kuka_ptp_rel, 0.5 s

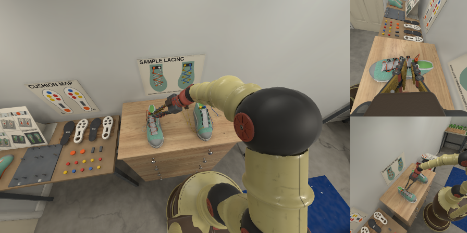R joints -3 -16 51 98 63 50 -137, 515 222 1108, 19 69 -70, 97 -1 26, 12. Torso joints 250. Camera 44 188 1731, 57 -9 -82, -16 -99 1

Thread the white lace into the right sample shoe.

PTP_REL {A1 3.90, A2 1.82, A3 3.87, A4 -2.02, A5 7.14, A6 6.51, A7 -8.47}
